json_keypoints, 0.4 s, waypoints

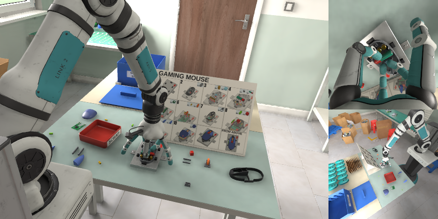R 495 -160 30, -1 4 -100, 100 1 -1, 19, tips 0 -19 133, 91 -30 145, 10 13 133, -10 13 133, -90 -29 144. Base. Camera -242 -345 659, 85 16 -50, 22 -97 7
{"arm": {"points": [495.3, -165.3, 150.1, 475.3, -160.5, 30.3, 514.0, -160.0, 30.1], "thumb": [0.0, -19.2, 132.9], "index": [90.6, -29.6, 144.6], "middle": [10.1, 13.0, 133.0], "ring": [-10.0, 12.9, 132.7], "little": [-90.1, -29.5, 144.2]}, "base": [0.0, 0.0, 0.000]}

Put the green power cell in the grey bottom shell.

{"arm": {"points": [495.2, -165.3, 165.4, 473.4, -160.5, 45.6, 515.6, -159.9, 45.4], "thumb": [0.0, -23.3, 134.2], "index": [91.1, -29.9, 144.3], "middle": [10.3, 13.2, 133.0], "ring": [-10.5, 13.2, 132.7], "little": [-90.6, -29.8, 143.9]}, "base": [0.0, -0.2, 0.000]}
